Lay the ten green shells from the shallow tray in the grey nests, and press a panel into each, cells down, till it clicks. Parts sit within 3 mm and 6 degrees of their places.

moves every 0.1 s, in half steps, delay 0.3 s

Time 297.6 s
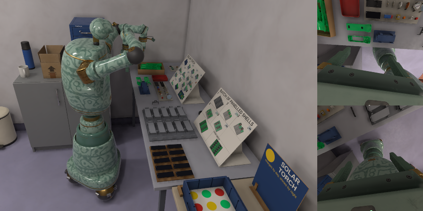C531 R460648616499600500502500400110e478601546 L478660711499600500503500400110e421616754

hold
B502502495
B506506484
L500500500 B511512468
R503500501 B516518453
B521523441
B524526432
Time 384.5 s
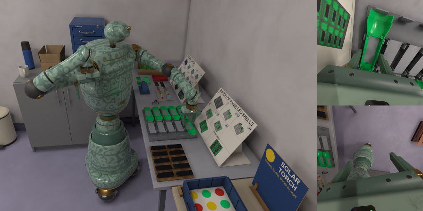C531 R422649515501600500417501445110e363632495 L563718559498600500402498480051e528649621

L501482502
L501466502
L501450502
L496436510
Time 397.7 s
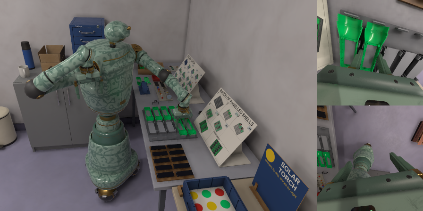C531 R422649515501600500417501445110e363632495 L550718550498600499402498480041e523659618

L500500500
L500494500
L500482500
L501464502
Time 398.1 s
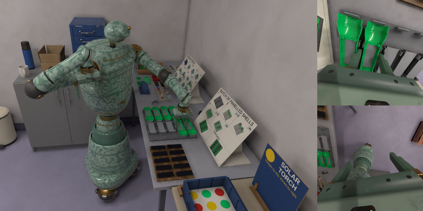C531 R422649515501600500417501445110e363632495 L549718551498600499402498480049e524659618

L501448502
L500434511500498500500
L497426529500490500500
L497436564502476499500
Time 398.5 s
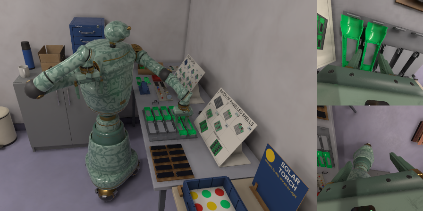C531 R422649515501600500417501445110e363632495 L550713551498600499402498480049e525658619

L492462605503462501500
L488486635503454501500
L483496646503450503500
L481500645503450503500
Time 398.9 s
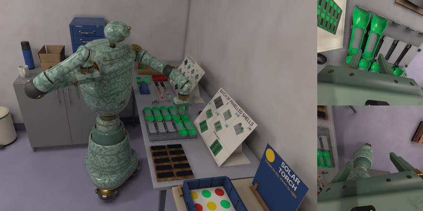C531 R422649515501600500417501445110e363632495 L549700560499600499405499469049e532654627

L481500645503450503500
L481502645505450502500
L481500645505450502500
L478500644503450503500
